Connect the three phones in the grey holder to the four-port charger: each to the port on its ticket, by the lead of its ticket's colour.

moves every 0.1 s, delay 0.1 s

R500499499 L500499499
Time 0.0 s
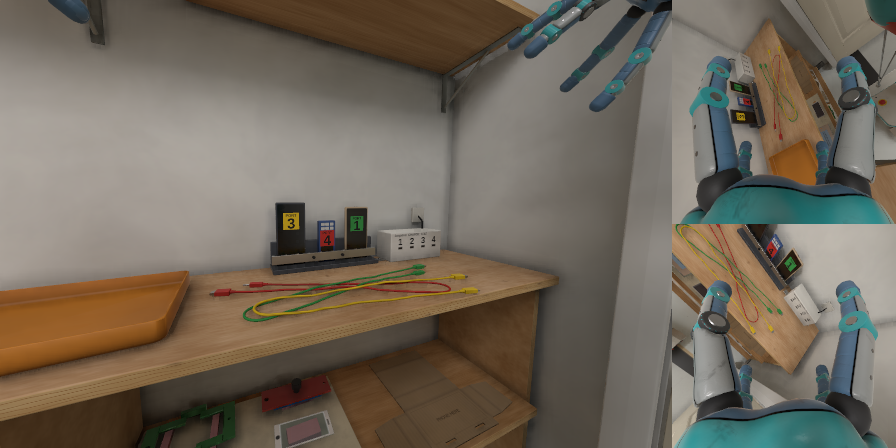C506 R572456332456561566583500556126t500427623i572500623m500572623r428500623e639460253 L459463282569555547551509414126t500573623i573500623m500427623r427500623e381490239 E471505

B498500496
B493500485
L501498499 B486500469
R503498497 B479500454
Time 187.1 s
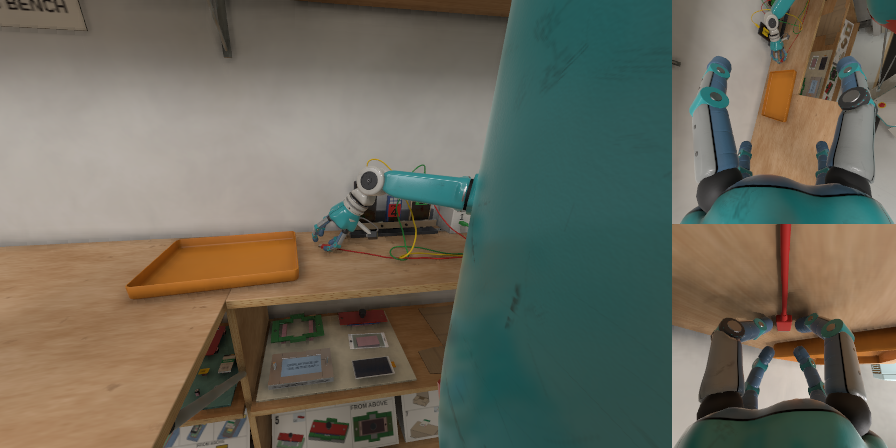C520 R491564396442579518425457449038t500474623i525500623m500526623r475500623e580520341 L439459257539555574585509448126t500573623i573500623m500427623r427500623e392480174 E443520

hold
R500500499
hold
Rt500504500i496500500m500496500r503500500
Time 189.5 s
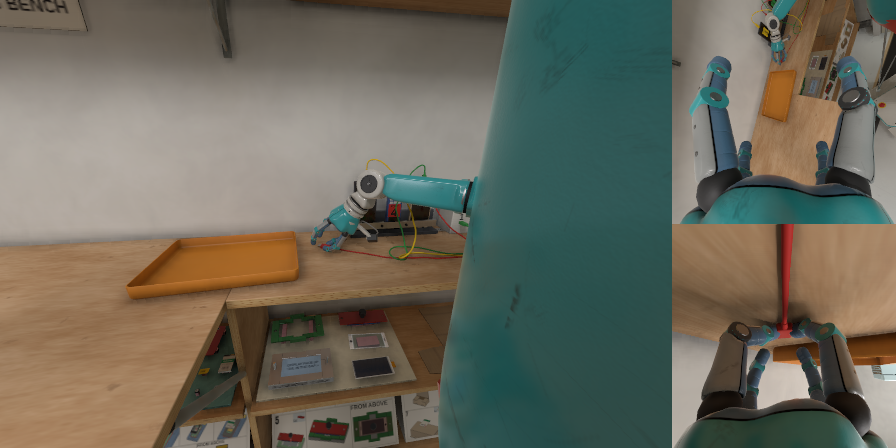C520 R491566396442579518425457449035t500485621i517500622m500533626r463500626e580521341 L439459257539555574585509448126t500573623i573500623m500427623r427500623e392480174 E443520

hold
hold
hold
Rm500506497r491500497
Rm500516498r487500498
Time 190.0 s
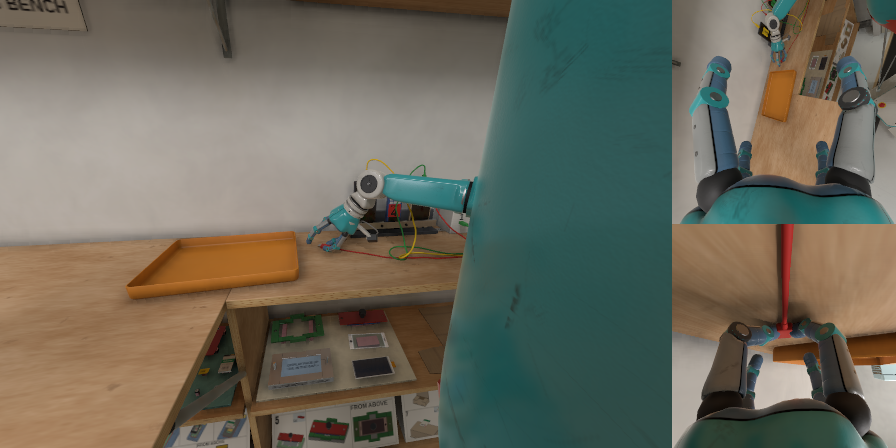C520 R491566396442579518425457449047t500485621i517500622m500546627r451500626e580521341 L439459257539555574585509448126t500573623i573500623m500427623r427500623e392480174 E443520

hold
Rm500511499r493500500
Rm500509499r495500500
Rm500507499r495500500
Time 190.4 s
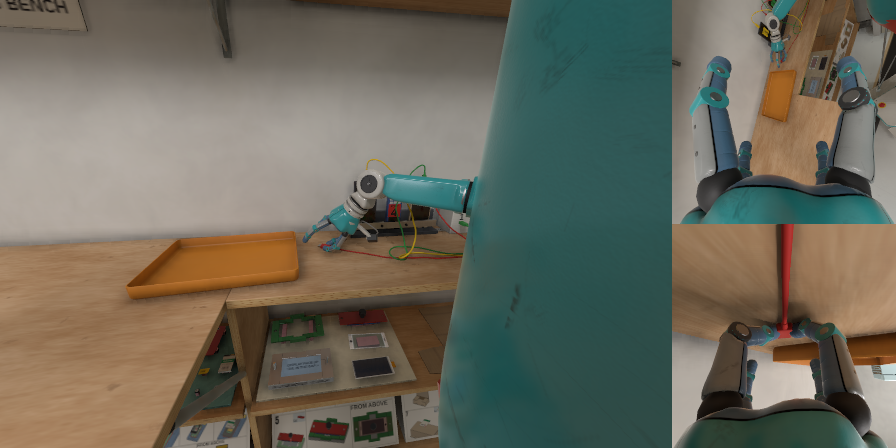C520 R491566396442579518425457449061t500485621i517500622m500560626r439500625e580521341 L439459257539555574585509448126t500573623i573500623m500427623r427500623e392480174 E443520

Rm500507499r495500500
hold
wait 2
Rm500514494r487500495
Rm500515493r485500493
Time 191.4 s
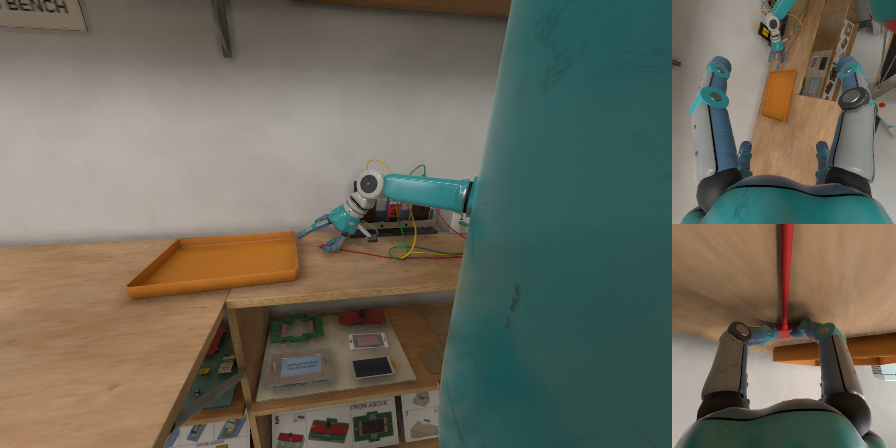C520 R491566396442579518425457449086t500485621i517500622m500585617r417500618e580521341 L439459257539555574585509448126t500573623i573500623m500427623r427500623e392480174 E443520

Rm500509492r489500491
hold
hold
R505493491t500512493i480500488m500502498
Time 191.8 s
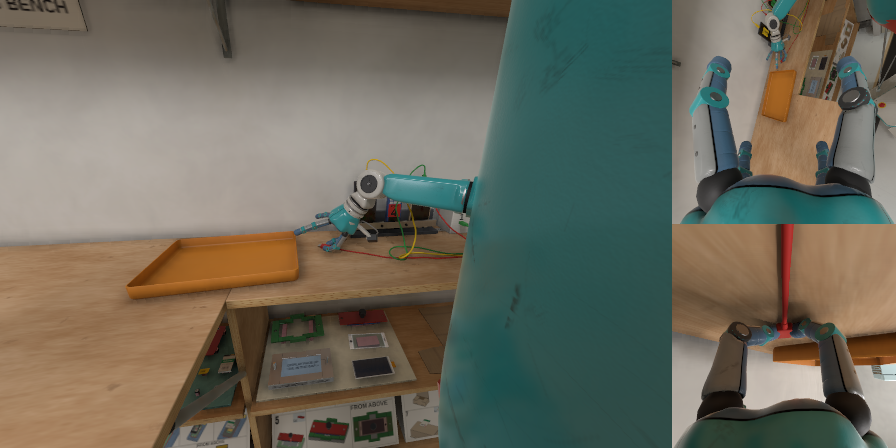C520 R491566396442579518425457449098t500485621i517500622m500596608r403500607e580521341 L439459257539555574585509448126t500573623i573500623m500427623r427500623e392480174 E443520

R511486482
R519481476500503500500
R528481471499506499500e534492482
R535483469499509499500e537492476
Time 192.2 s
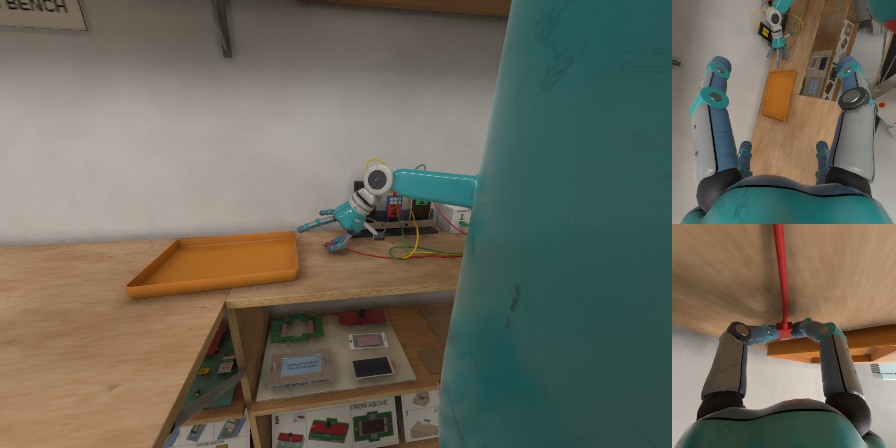C520 R496562389442580519424457451099t500485621i518500622m500597607r402500606e588519338 L439459257539555574585509448126t500573623i573500623m500427623r427500623e392480174 E443520

R539485469498511499500e538492471
R541487470498511499500e537491468
R543490472498510498500e535491465
R545492475499509499500
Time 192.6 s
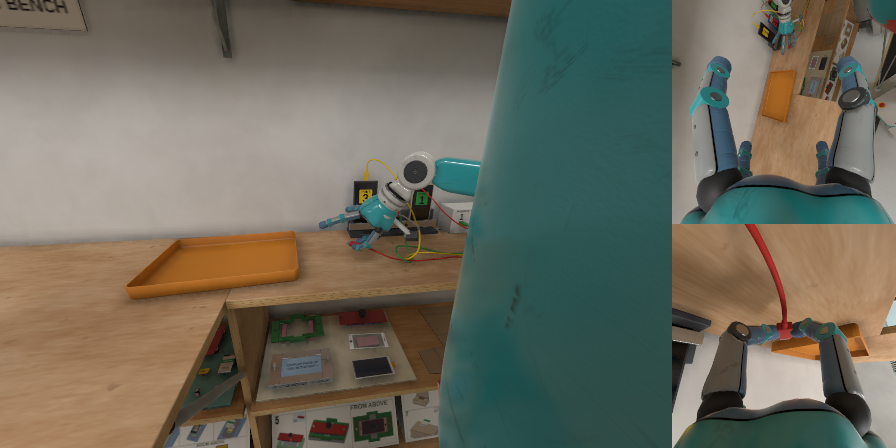C520 R513555376447581526417457464099t500485621i518500622m500597607r402500606e604515326 L439459257539555574585509448126t500573623i573500623m500427623r427500623e391480174 E443520

R547493477499509499500
R548493479499510499500
R548494483499510499500
R550495487499509500500e519488452
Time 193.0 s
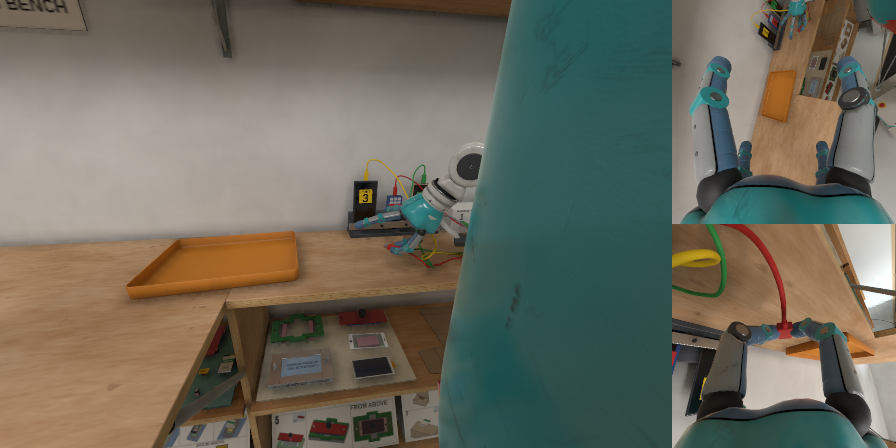C520 R534552365453582532412458478099t500485621i518500622m500597607r402500606e618510307 L439459257539555574585509448126t500573623i573500623m500427623r427500623e391480174 E443520

R551496490499509500500e511501447
R552497494499510499500e500516448
R552498498500510499500e492523454
R552499502500510500500e486526464
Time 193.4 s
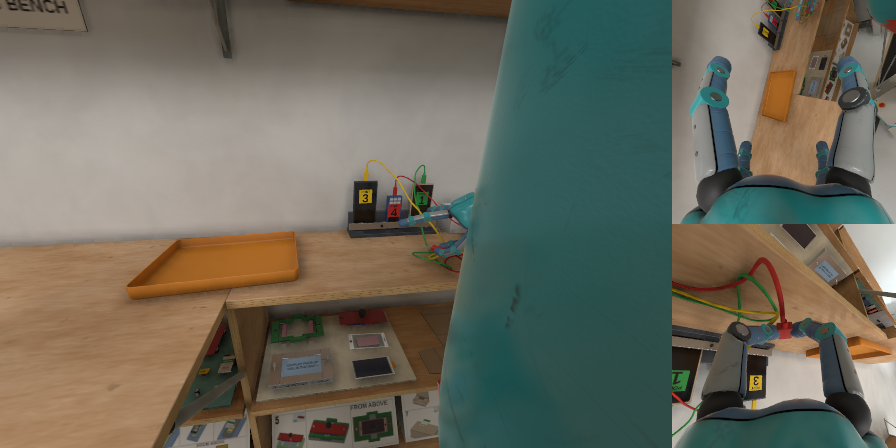C520 R556551361459583537409458492099t500485621i518500622m500597607r402500606e623510284 L439459257539555574585509448126t500573623i573500623m500427623r427500623e391480174 E443520

R552500507499510500500e485525476
R550501512499510500500e490515489
R549501516500510500500e491513499
R547501520500510500500e495509506
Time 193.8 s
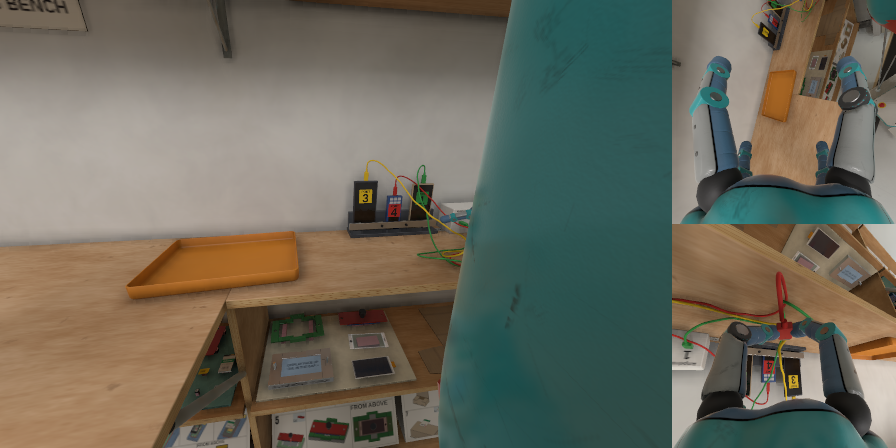C520 R579551364464583542409458506099t500485621i518500622m500597607r402500606e618519273 L439459257539555574585509448126t500573623i573500623m500427623r427500623e391480174 E443520

R545502524500510501500e500502513
R543502528501510501500
R541503530501510500500
R540503532501510500500
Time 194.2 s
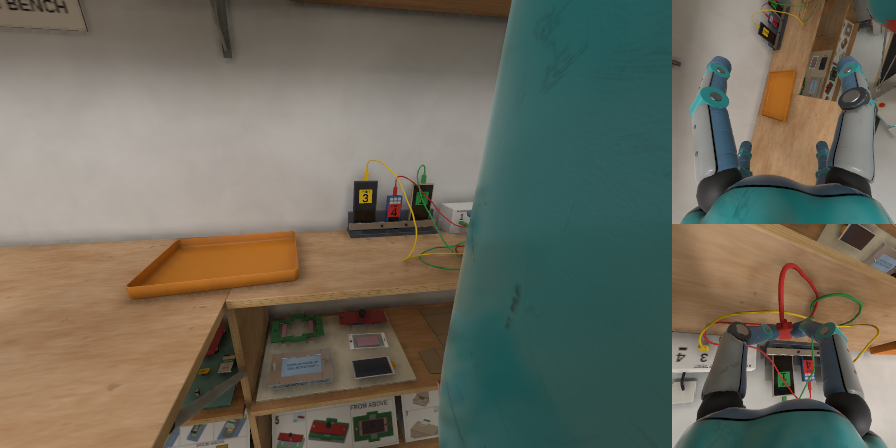C520 R599552375470583548412456519099t500485621i518500622m500597607r402500606e617521278 L439459257539555574585509448126t500573623i573500623m500427623r427500623e391480174 E443520

R538503534501510501500
R536504537501510501500
R534505538502511501500
R531505538502511501500
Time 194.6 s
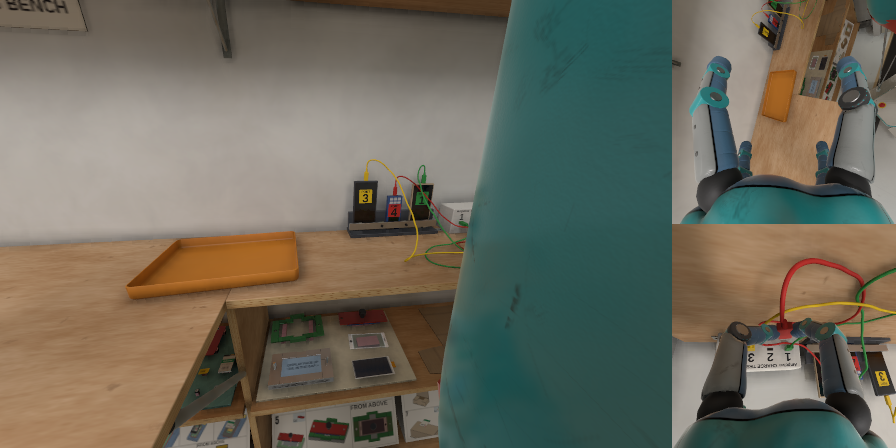C520 R616555391476582552416455532099t500485621i518500622m500597607r402500606e618519291 L439459257539555574585509448126t500573623i573500623m500427623r427500623e391480174 E443520

R528505538501512501500
R523505535501511501500
R517505531502508500500
R511504525501505500500
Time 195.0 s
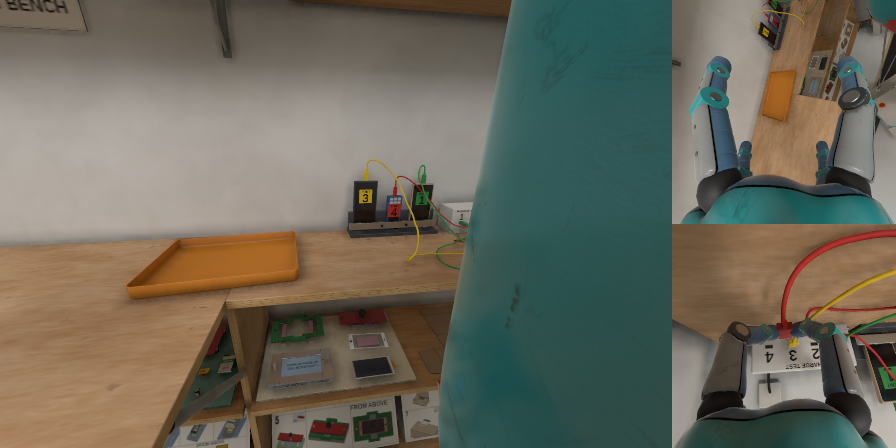C520 R629557407483580557424452544099t500485621i518500622m500597607r402500606e614516308 L439459257539555574585509448126t500573623i573500623m500427623r427500623e391480174 E443520

R507504519
R503502511
hold
hold
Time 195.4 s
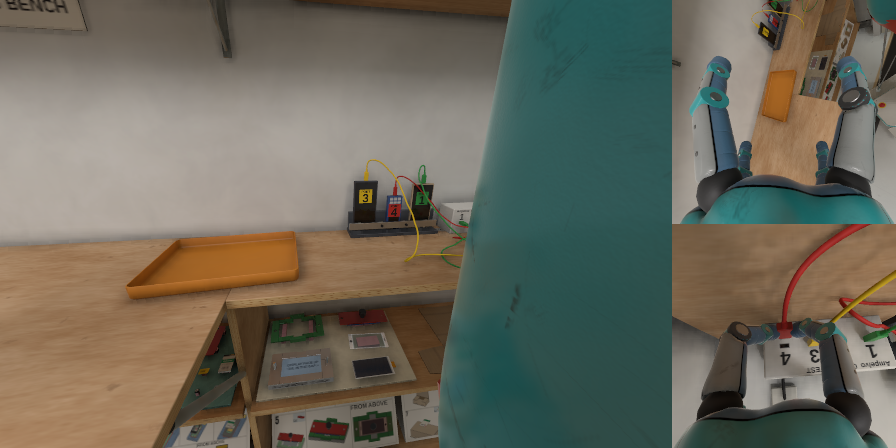C520 R632559416485580559426452547099t500485621i518500622m500597607r402500606e610513318 L439459257539555574585509448126t500573623i573500623m500427623r427500623e391480174 E443520

hold
hold
hold
hold
R500498505499501500500
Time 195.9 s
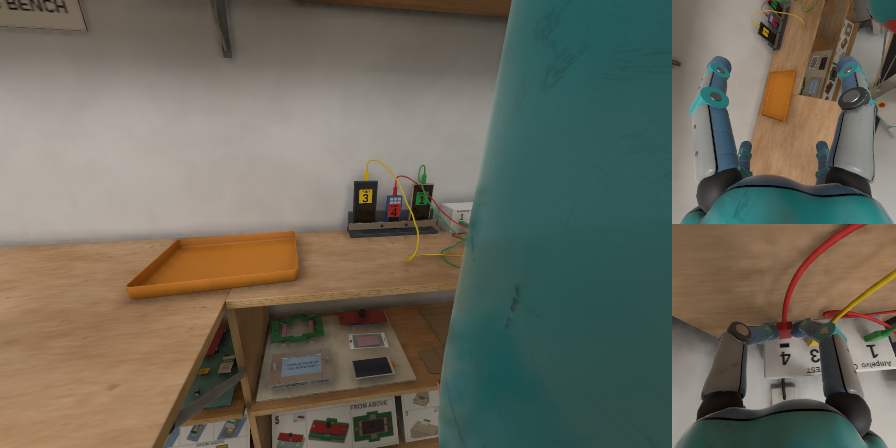C520 R632559416486580559426452547099t500485621i518500622m500597607r402500606e610513318 L439459257539555574585509448126t500573623i573500623m500427623r427500623e391480174 E443520

R499496510497501500500
R498496512497501501500
R499496511498501501500
R499497508
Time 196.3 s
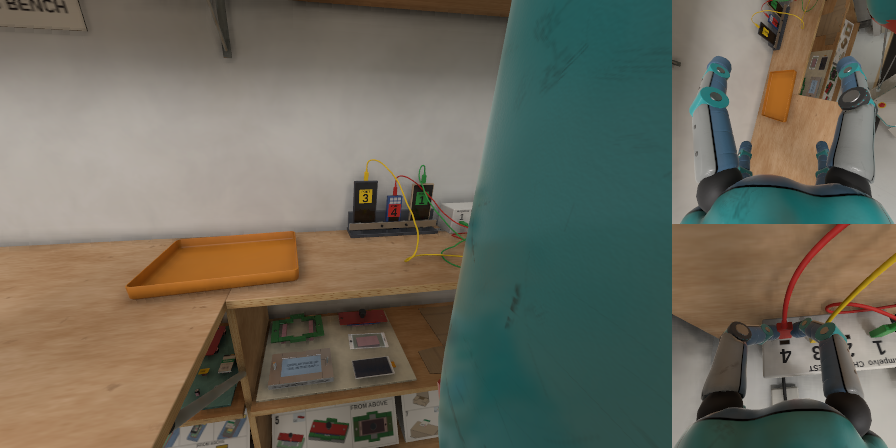C520 R632558419486581557427453549099t500485621i518500622m500597607r402500606e609510324 L439459257539555574585509448126t500573623i573500623m500427623r427500623e392480174 E443520

R499498505
R500499504
R500499503
R499499503
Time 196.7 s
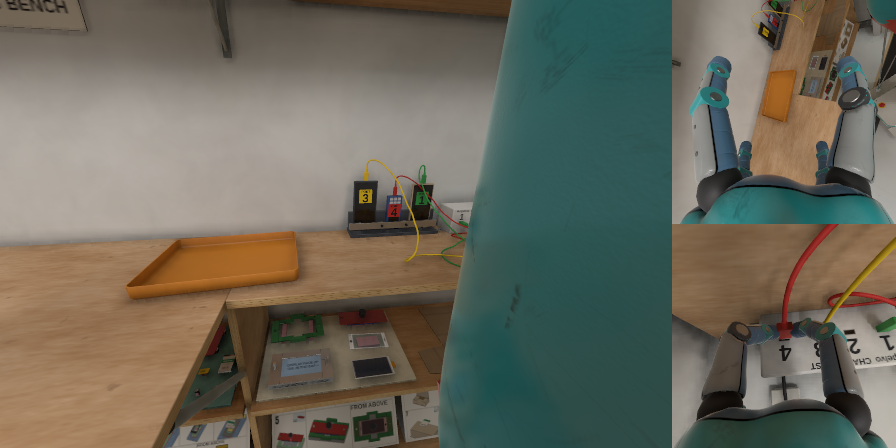C520 R631558422486582556427453550099t500485621i518500622m500597607r402500606e606508328 L439459257539555574585509448126t500573623i573500623m500427623r427500623e391480174 E443520

R500499504
R500499505
R499499506
R498498507
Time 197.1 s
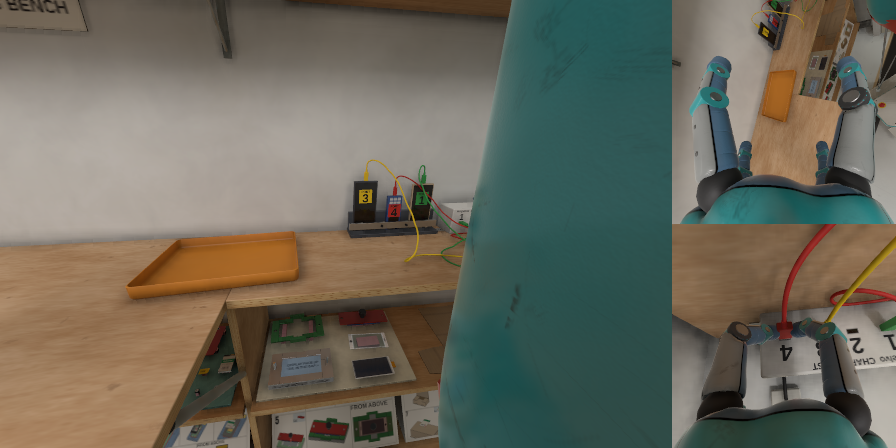C520 R631558424486582556427454550099t500485620i518500622m500597607r402500606e605507330 L439459257539555574585509448126t500573623i573500623m500427623r427500623e391480174 E443520

R498498507
R498498508
R498498509
R498499507
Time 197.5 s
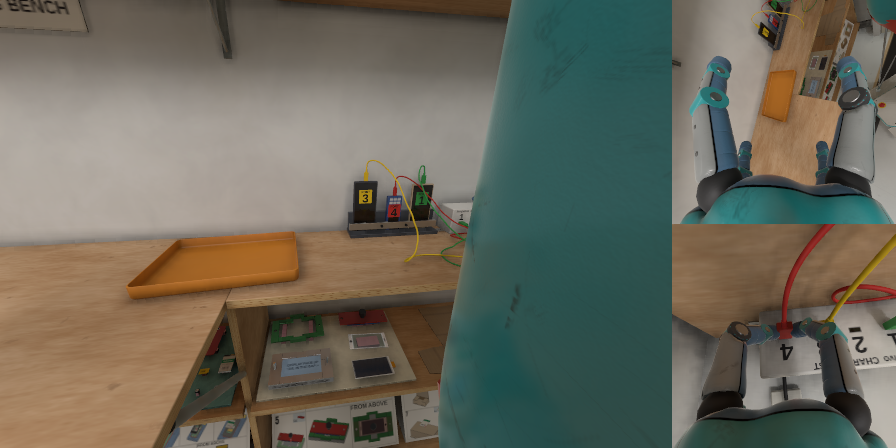C520 R631558425486582555427454550099t500485620i518500622m500597607r402500606e603505333 L439459257539555574585509448126t500573623i573500623m500427623r427500623e391480174 E443520

R498499506
hold
hold
R498499503501500500500
